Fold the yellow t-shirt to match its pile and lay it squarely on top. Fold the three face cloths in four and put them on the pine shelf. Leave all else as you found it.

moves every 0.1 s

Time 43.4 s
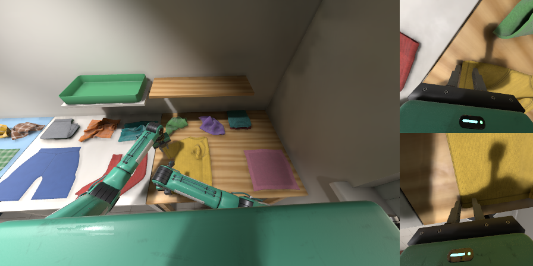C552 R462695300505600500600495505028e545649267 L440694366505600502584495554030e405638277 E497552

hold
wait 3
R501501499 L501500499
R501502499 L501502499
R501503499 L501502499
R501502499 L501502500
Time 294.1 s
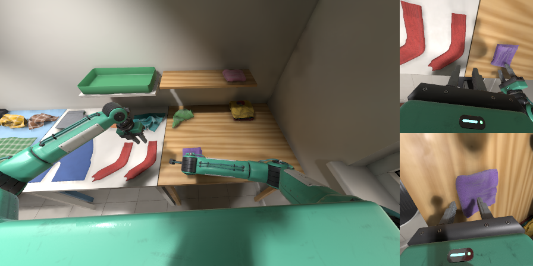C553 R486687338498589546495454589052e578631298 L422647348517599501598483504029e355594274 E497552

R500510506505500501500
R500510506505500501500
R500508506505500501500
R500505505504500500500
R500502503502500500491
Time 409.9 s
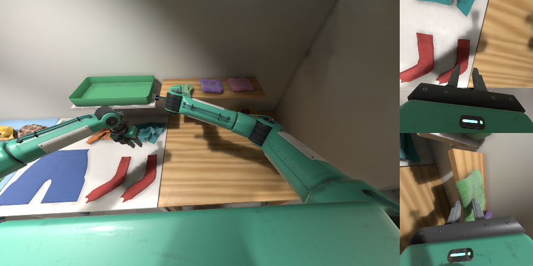C553 R470614403495551586498414551038e560598326 L417647342517598501598483505030e348579271 E497552

R501500497503500500500
R502500497503500500507
R502499497503500500500
hold
hold
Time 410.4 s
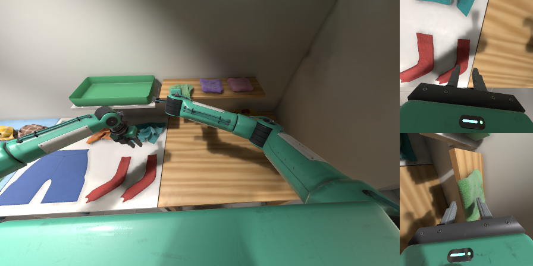C553 R471614402495547588497412547050e561600325 L417647342517598501598483505030e348579271 E497552

hold
R502499498501500500500 L503495501503502501500
R503499496502499500503 L505491503506505502503
R505499495502498501500 L507486506509508503500
R506499495502497501500 L508483508511510504500
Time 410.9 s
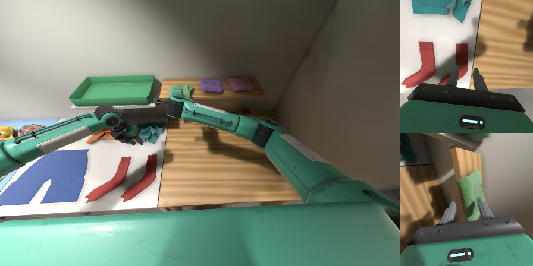C553 R472614401493545589497411545053e563600325 L419643344515598509599486495033e348578271 E497552

R506499496503497500500e510499500 L509482509512511504500
R505499495503497500505 L510483509513511504504
R505499495502497500500 L510483510513511504500
R505499495502497501500 L509484510513511504500
R505499496503497501500 L510485510513512504500
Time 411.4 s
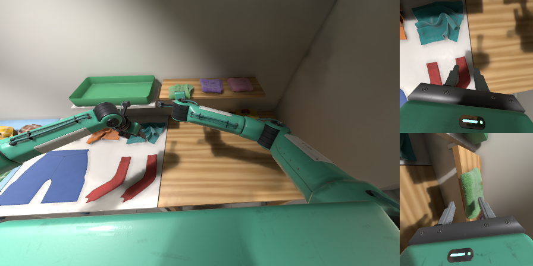C553 R474614399488541590495409541058e568601324 L423635350512595530596497472037e347577272 E497552

R505500496503497500500 L511486509512511505504
R504499496502498500500 L511486509511510507500
R504499496501498500503 L511487509511510508500
R505499497 L511488509511510509500
R505499497501499500500 L512488509510510510504
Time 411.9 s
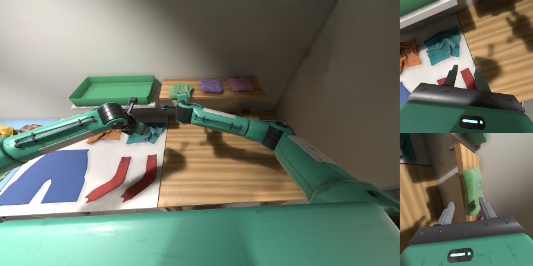C553 R476614398485539591493408538061e572601323 L429628356506588547587518455045e349577275 E497552

R504499497501499501500 L512487509510510511500
R503499497 L512488509510509511500
R503498497501499500500 L512489508510509510500
R503498497501498500500 L513489509510510510504
R504499497 L512489509510510510500
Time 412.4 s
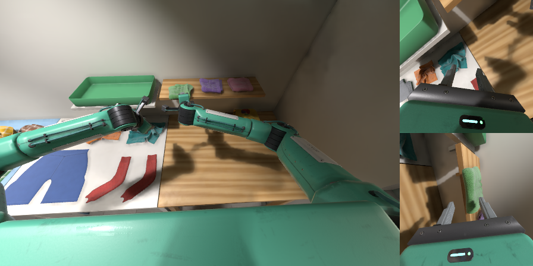C553 R476614397483537591493407537061e575602323 L434623360501580560574540446049e353577281 E497552

R504499497 L513490509510510510500e508497513
R504499497501499500500 L513490509510509511500e508499513
R504499497 L513490510511509511504e508500512
R504499497501498500500 L513492510510510510500e508501510
R503499497 L513492511510510510500
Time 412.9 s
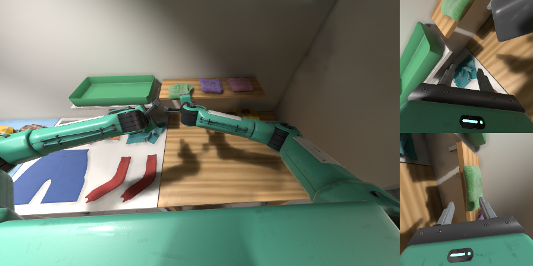C553 R478614396480536591492407535061e578602322 L441618367499566575552565444053e356577287 E497552

R504499497 L513493512510510510500
R504499496500499501500 L513494513510510510503
R504499496 L513495514510510511500
R504499496501499500500 L514495515510510511500
R504499497501499500500 L514495517509510511500
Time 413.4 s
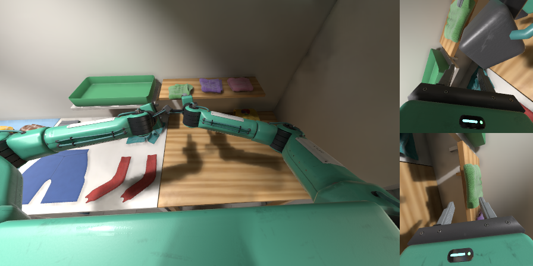C553 R479614395479536591492407535061e580602321 L447616374502552585530581450056e360578292 E497552

R505499497501498500500 L513496519509510510500
R505499497 L513496520509511510500
R505499496 L513496520509511511503
R503499496500499501500 L512496519508510510500
R503499496 L511497518507508508500e508496510
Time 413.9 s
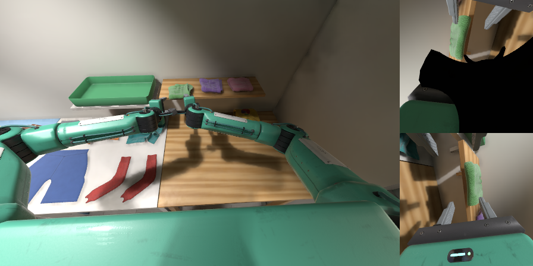C553 R481614393477535591492406534061e583603320 L454614387511538592502592461059e364578296 E497552

R503499497501499500500 L509498513506506506500
R503499498 L507498509504505505500
L503499504502503503500
hold
hold
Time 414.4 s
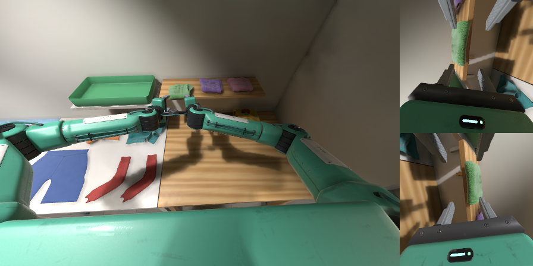C553 R482614393476534591491406533061e584603320 L456614390515534593494594466059e366577298 E497552

hold
R502496497498501503497 L500499497499500498500
R503493496495502506495 L499499495497500497497
R504490495492504508500 L497499493496500495500
R504488495490505510500 L495498491495500494500
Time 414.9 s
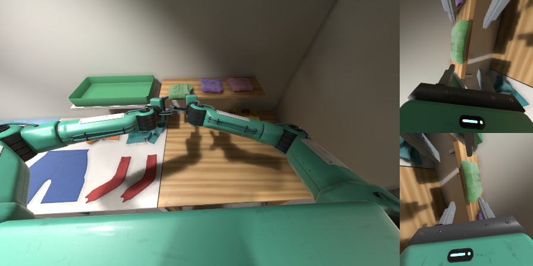C553 R483612392476538589499408539056e584603320 L455614389516537591499593463056e364576297 E497552

R504486496489506512500 L495499489494500493500
R504487497488506513495e498497502 L495498490494500493500
R504488497488506512500 L496499490494500493500
R505488498489506512497 L495499490494500494496
R504489498489505512500 L495500489494501494500
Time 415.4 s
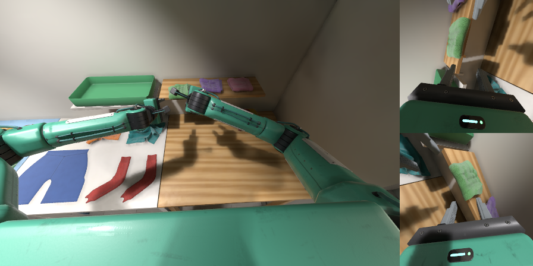C553 R485605391475552581527423558048e583603320 L452614383522545586511587452052e359574292 E497552

R504490498489505512500 L496499489494501493500
R504491499489506512500 L495499489493500493500
R504492499489506512495 L495499489493500493497
R504492501488507510500 L496499488492502493500
R505493503488508509500 L496500488490504494500
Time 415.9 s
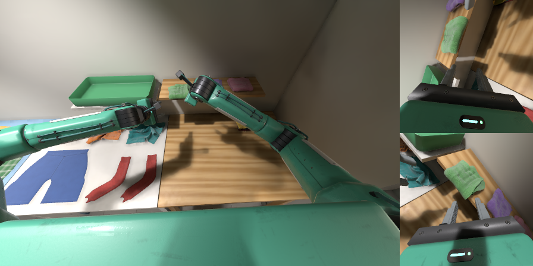C553 R486601391472564572548445568043e581604320 L449614378530554579521577440049e354571286 E497552

R504492506488509508500 L495500489489506494500
R504493510488510507496 L495501489489506493500
R504493514488510507500 L495501488489506493500
R504494517488510508500 L495501488488506493497
R504494519488510508500 L496501488488506493500
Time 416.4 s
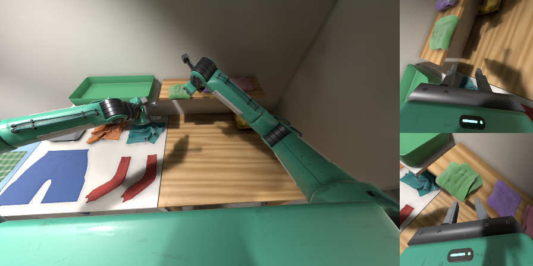C553 R488598399474575561567469567039e574601323 L446615372546564562522560423046e350563280 E497552

R504494521487510507496 L496502487488506493500
R503495522488509507500 L496503487488506493500e497487496
R502497522488509507500 L495503487488506493500e497490496
R501498522489509507500 L495502486488506493500
R500501521491508506500 L495502486488507492496
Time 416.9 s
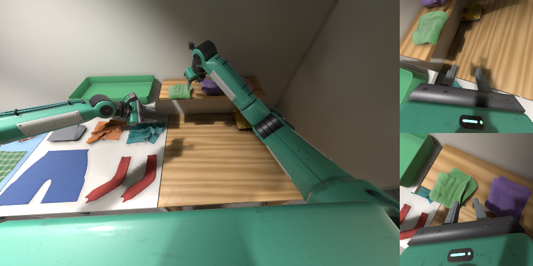C553 R489597410473583548580491560035e564594327 L442617366559568544520541411046e347557276 E497552

R499505523493507504500 L495503486488507491500
R500511524493507503497 L494503486488507490500
R499514524494506502500 L494503486489507490500
R498515522495505502500 L495502487490506491500
R499513518497504502500 L497502489492505493500
